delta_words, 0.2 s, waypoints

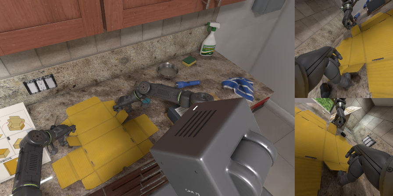R -105 816 659, -22 97 -7, -96 -23 -13, 29, tips 12 11 90, 13 68 92, 5 37 63, -8 34 55, -18 33 50. L -337 815 493, 14 97 18, -42 23 -88, 30, tips 13 -10 91, 13 -68 91, 5 -37 63, -8 -34 56, -18 -33 50. Base. Camera 868, 3 73 69, 100 -4 0

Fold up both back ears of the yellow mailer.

R left 21 up 15 near 16 tipnear 3 cw 1 tipleft 4 close 2t503501499i500500500m500500500r500500500l500501500 L right 21 up 15 away 15 tipaway 3 ccw 1 tipright 5 close 2t502499499i500500500m500501500r500500500l500500500 B500500500
